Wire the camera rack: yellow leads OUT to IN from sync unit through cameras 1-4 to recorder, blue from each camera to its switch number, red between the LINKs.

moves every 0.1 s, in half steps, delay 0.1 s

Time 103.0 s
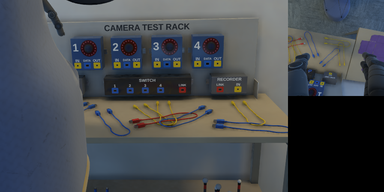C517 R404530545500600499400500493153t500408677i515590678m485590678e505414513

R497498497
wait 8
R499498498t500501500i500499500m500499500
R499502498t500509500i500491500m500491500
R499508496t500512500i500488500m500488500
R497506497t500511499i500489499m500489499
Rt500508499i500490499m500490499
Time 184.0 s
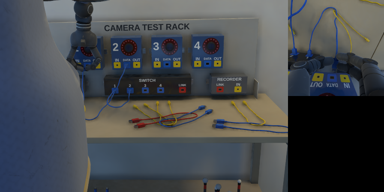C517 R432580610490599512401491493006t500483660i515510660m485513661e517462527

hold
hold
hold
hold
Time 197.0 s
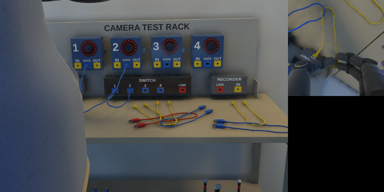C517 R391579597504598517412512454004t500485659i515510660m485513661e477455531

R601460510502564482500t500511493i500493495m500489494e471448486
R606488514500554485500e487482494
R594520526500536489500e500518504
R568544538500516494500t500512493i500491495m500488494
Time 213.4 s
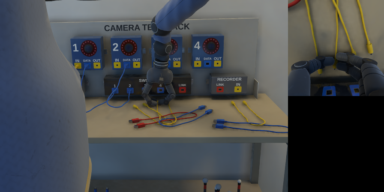C517 R511620607490599512401489503004t500484659i515509660m485512661e560480508

R499482496
R498458494t500507497i500496498
R495424487t500507496m500493496e513460489
R489396472t500508496
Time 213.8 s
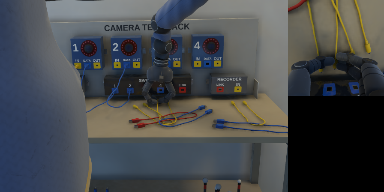C517 R511617606490599512401489503004t500485659i515509660m485512661e561478507

R486378458500492500500i500495497m500492496
R486376454499478498500e528434468
R482382449499460498500t500509495i500494497m500491496e519428471
R475390441497446497500
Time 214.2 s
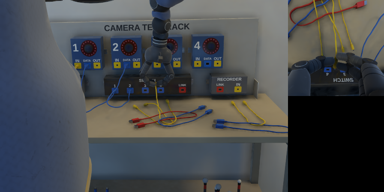C517 R509593599489599513401490496003t500485659i515509660m485512661e568464500

R463430428497436497500t500510494i500493496m500490495e517474478
R448492417499430496500e518512486
R440546412499424496500t500511493i500492495m500489494e503524503
R438570417499420498500e491522514
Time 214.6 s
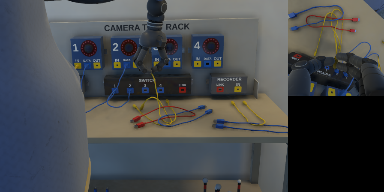C517 R502580585487599508412492454003t500485659i515509660m485512661e573457494

R431574417499420498500e481520522
R424564416501420497500t500513493i500491495m500488494
R417548414502420499500e480536525
R414536411502424499500t500514492m500487493e478534526
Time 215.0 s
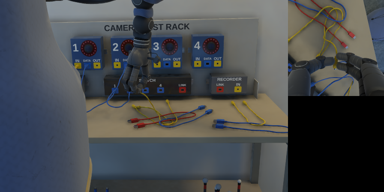C517 R488595567487599501452494412003t500485659i515509660m485512661e569460498

R413522409502428499500t500514491i500490494e469516529
R413510405502432499500e462498530
R433526421501442502500t500515490i500489493m500485492e465506526
R461564449501452502500
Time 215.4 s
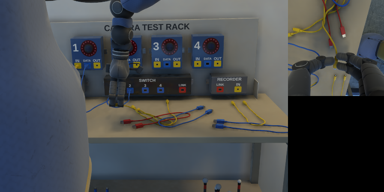C517 R470601548489599496505497400003t500485660i515509660m485512662e563463504

R485582478500466500500
R497570493t500516489i500488492m500484491
R499542498
R499516496t500517488i500487492
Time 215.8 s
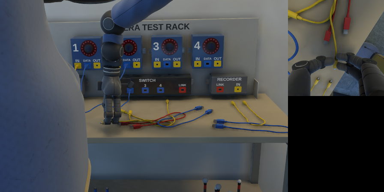C517 R465615541490599493530497405003t500485660i515509660m485512662e557470509

hold
R499496498t500518488i500486492m500483490
hold
Rt500519487i500485491m500482489
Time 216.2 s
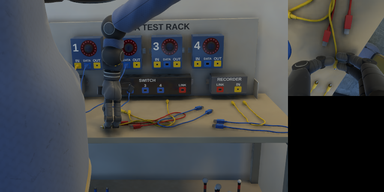C517 R465618541490599494530497405003t500485660i515509660m485512662e557472509

hold
R500498500t500520486i500485490m500481489
hold
hold
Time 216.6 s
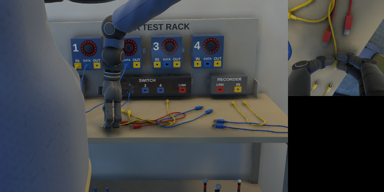C517 R465618541490599494530497405003t500485660i515509661m485512662e557472509

hold
R497498499
R497502499e507518497
R497506499e509528496
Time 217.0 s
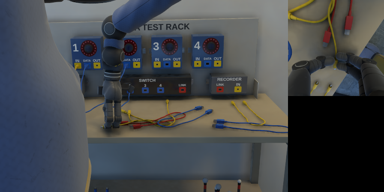C517 R465618541490599494530497405003t500485660i515509661m485512662e557472509

R499506498e511526496
R497504499e507520497
R499506496
R497506497
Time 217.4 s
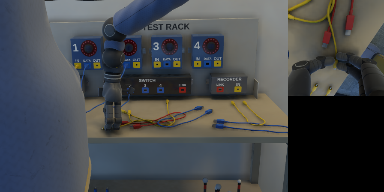C517 R465620541490599494529497405003t500485660i515509660m485512662e558476509

R499496498
hold
hold
R497496497
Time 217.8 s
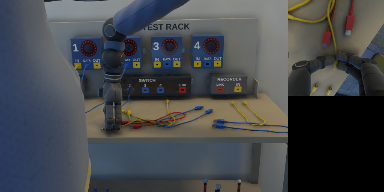C517 R465620541490599494530497405002t500486660i515508660m485512662e558477509

R497496497
hold
Rm500482489
Rt500511492i500494495m500491493
Rt500497498i500507498m500504497
Rt500490499i500514500m500511499
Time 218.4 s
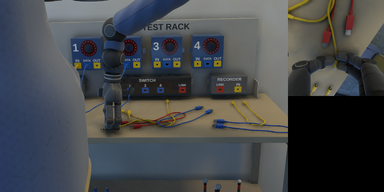C517 R465620541490599494530497405003t500486659i515509660m485512661e558477509

Rt500488500i500515500m500512499
Rt500491500
Rt500497500i500504500m500503500
hold
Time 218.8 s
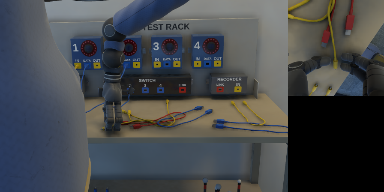C517 R465620541490599494530497405027t500474658i515524660m485524660e558477509

hold
Rt500501500
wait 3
R499474496
R499452496
R497446499
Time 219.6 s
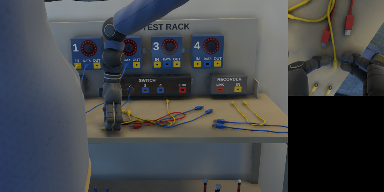C517 R465618541490599493530497405026t500475658i515524660m485523660e559476508

R497456499
R499472498
hold
hold
